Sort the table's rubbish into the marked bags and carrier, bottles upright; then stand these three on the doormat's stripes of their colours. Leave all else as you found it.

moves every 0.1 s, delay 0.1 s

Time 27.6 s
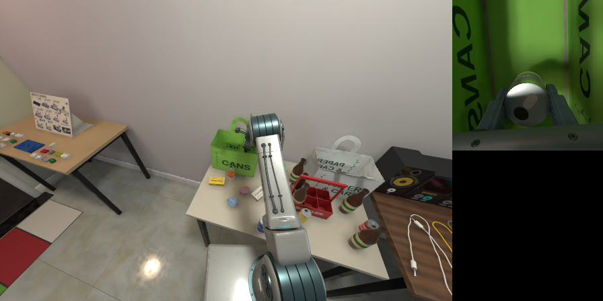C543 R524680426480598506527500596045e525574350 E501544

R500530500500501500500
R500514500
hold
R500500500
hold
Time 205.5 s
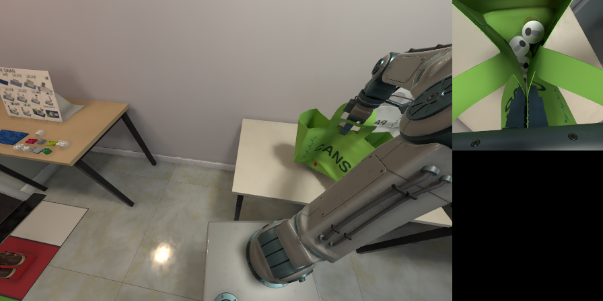C549 R607602359500600500436500424002e564526284 E500550

hold
hold
hold
hold
hold
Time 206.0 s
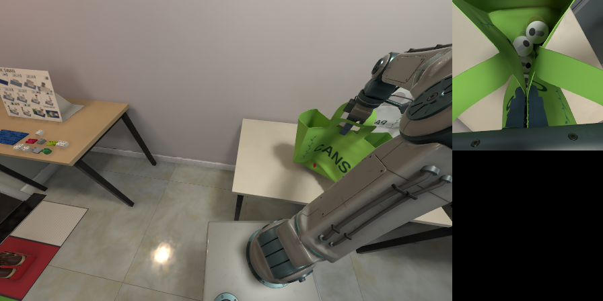C549 R607602359500600500436500423002e564526284 E500550

hold
hold
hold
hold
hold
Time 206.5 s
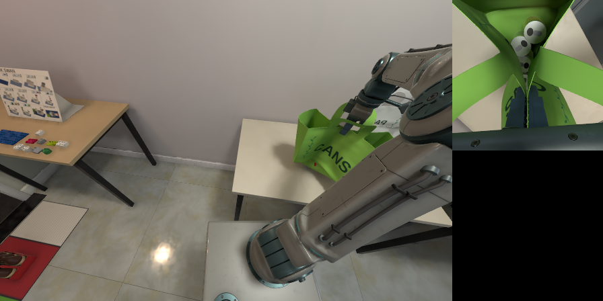C549 R607602359500600500436500423002e564526284 E500550

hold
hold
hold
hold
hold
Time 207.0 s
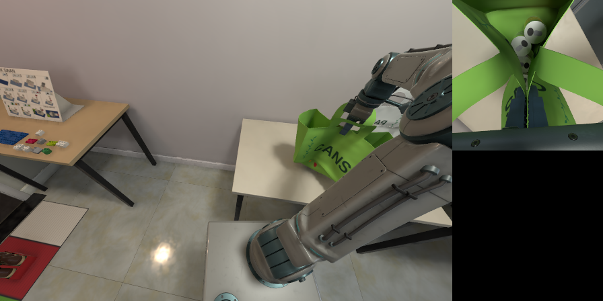C549 R607602359500600500436500423002e564526284 E500550

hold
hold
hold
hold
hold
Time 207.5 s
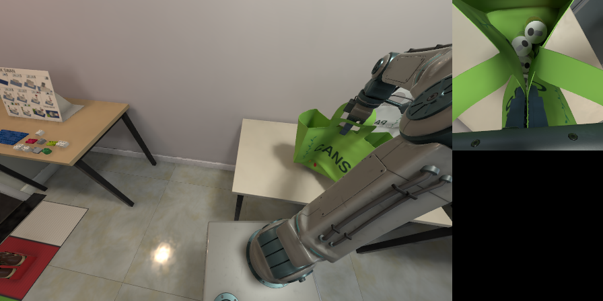C549 R607602359500600500436500423002e564526284 E500550

B499500501
B495500506
B486500517
B474499531
R499499499 B463499544
R498499499 B453498554
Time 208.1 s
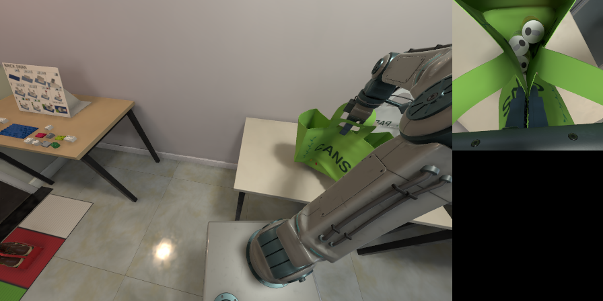C549 R607602359500600500436500423002e563526283 E500550

B446497562
B439496572
R499499500 B434495577
B430495580
B429495581
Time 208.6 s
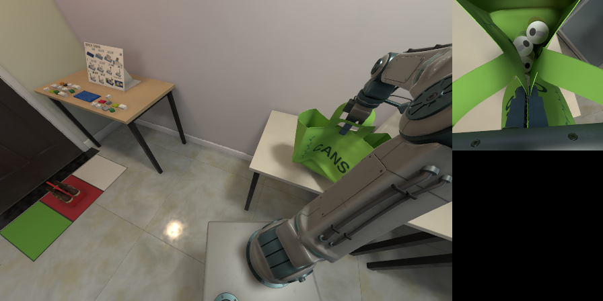C549 R606602359500600500436500423002e563526282 E500550

B430495581
B432495580
B436495575
B441496568
B448497559
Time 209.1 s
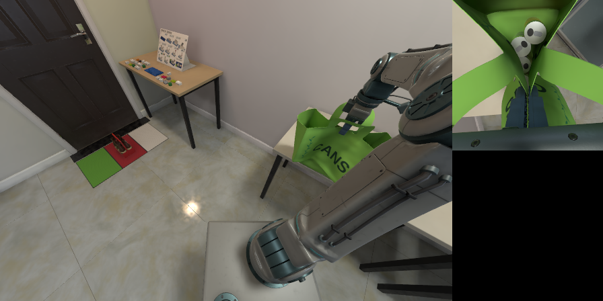C549 R606602359500600500436500423002e563526283 E500550

R501500500 B456497549
B466498538
B477499526
R501499501 B488499511
R502500500 B499499506
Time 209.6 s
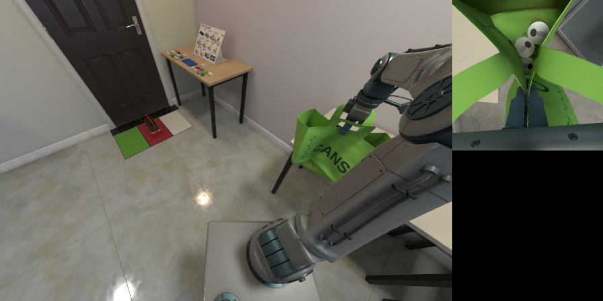C549 R607602359500600500436500423002e564526284 E500550

B509499510
B518500522
R499499502 B525500536
B533501547
B541502554
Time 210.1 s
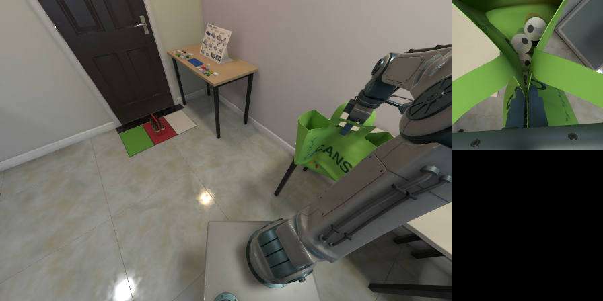C549 R607602359500600500436500424002e563526287 E500550

R499500501 B549503562
B555503569
B561504575
B565505581
R499500501 B569506586
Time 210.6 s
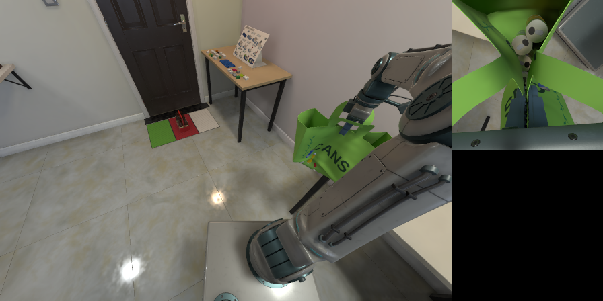C549 R607602359500600500436500423002e563526289 E500550

B572507587
R499499500 B574507588
B575507588
B574507586
B573507585
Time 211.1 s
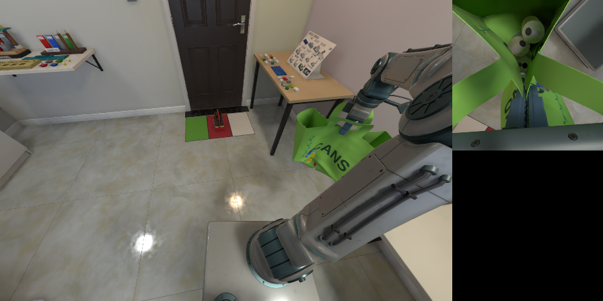C549 R606602359500600500436500423002e562526289 E500550

B571507581
B568506576
B563506569
B558505564
R500499499 B552504557
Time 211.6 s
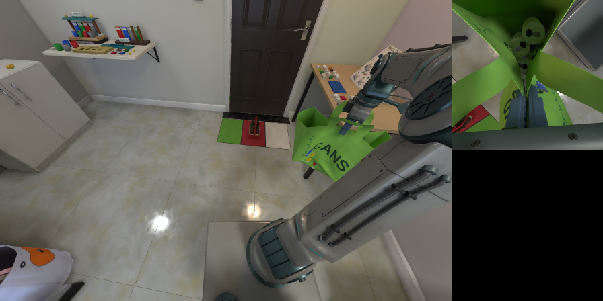C549 R606602359500600500436500423002e563526288 E500550

B545504548
R501499499 B537503540
R500499499501500500500 B529502532
R501499499 B521502519
R501499498 B513502510
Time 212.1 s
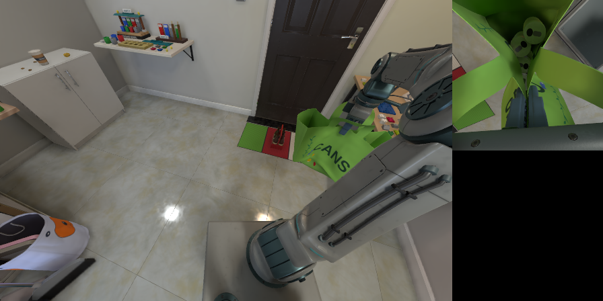C549 R607602359500600500436500424002e563526285 E500550

R501499498
B504502499
B508502499
B515502499
B522501495
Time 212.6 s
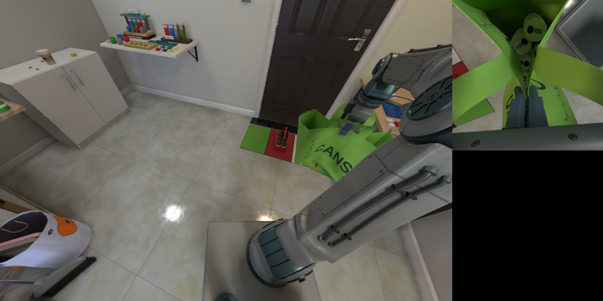C549 R607602359500600500436500424002e563526285 E500550

B528501490
B534501486
B539500483
B544500480
B549499479
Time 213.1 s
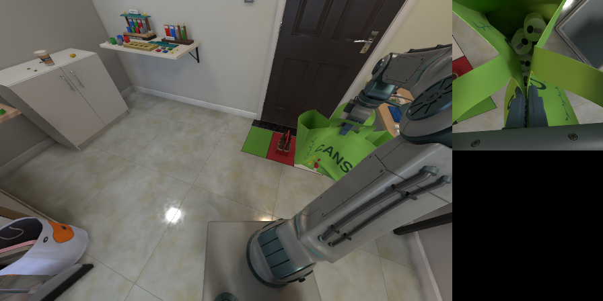C549 R607602359500600500436500424002e564526287 E500550

B554499480
B558498480
B562498481
B566497481
B569497483
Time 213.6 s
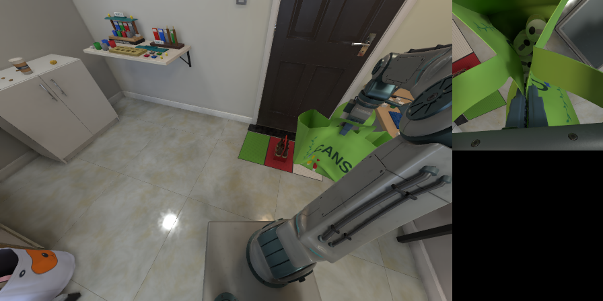C549 R607602359500600500436500424002e564526288 E500550

B572497484
B574497487
B576497487
B577497488
B579497489
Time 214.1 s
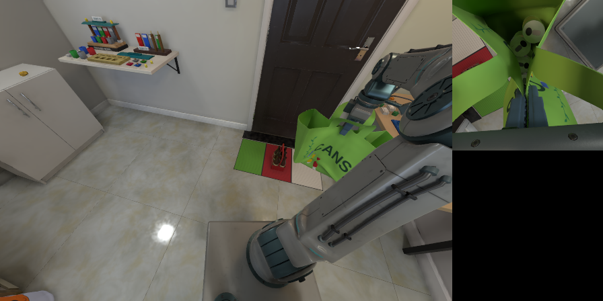C549 R607602359500600500436500423002e564526288 E500550

B579498490
B579498491
B579498490
B578498489
B577498490
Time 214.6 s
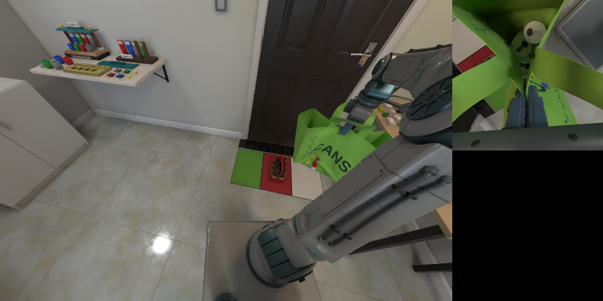C549 R607602359500600500436500423002e564526288 E500550

B574498491
B572498491
B569499492
B567499493
B563499492
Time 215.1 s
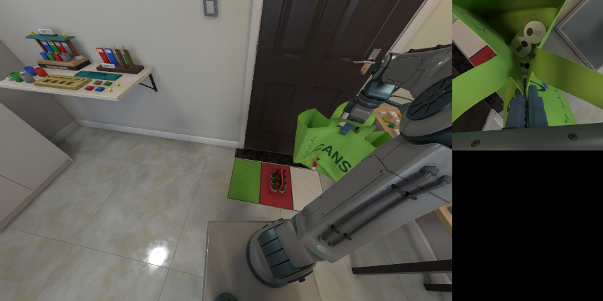C549 R607602359500600500436500423002e564526287 E500550

B559499492
B554499493
B550499495
B545499496
B540500497
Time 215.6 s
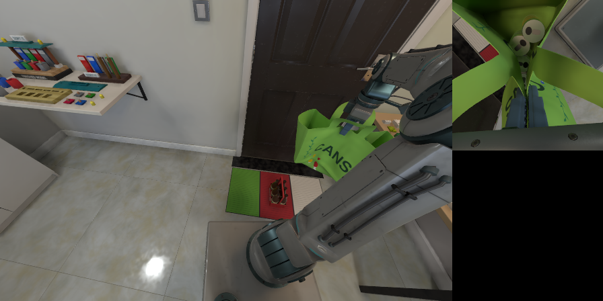C549 R607602359500600500436500423002e564526286 E500550

B534500498
B529500498
B523500498
B517500499
B510500500
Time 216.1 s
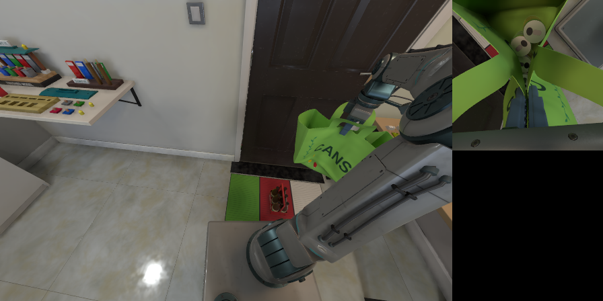C549 R607602359500600500436500423002e564526285 E500550

B505500500
hold
hold
hold
B500500500
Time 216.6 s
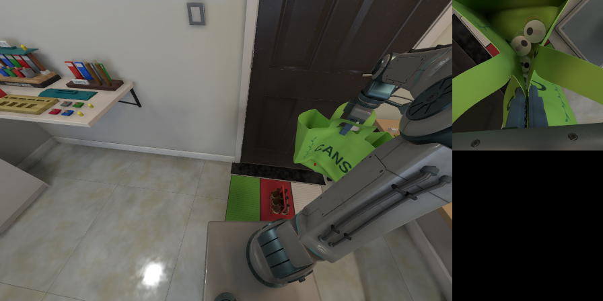C549 R607602359500600500436500423002e564526284 E500550

hold
hold
hold
hold
hold
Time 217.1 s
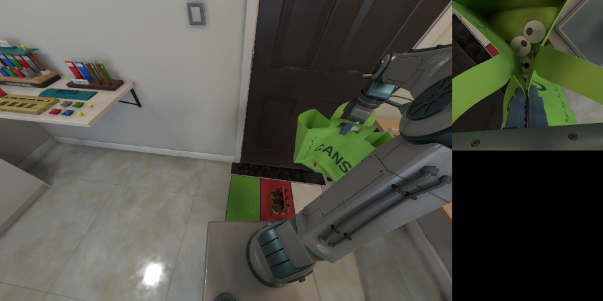C549 R607602359500600500436500423002e564526284 E500550

hold
hold
hold
hold
hold
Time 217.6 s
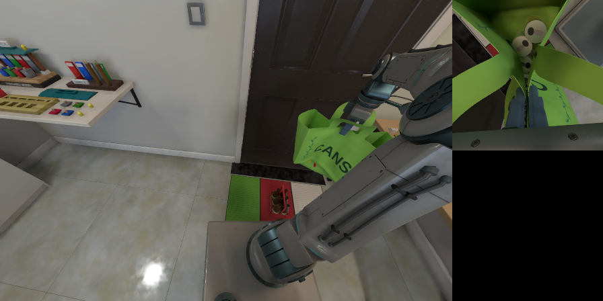C549 R607602359500600500436500423002e564526284 E500550

hold
hold
hold
hold
R500504500e500504500
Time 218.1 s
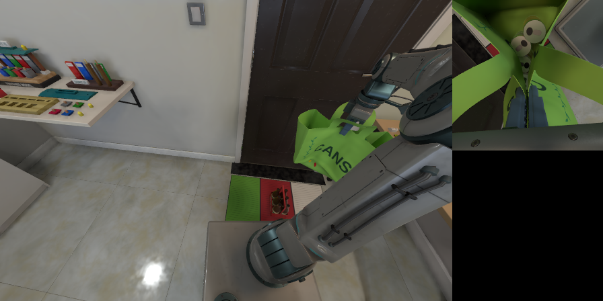C549 R607602359500600500436500423002e564526284 E500550

R500511500e500511500
R500516500e500517500
R500514500e499517500
R500508500e500510500
hold
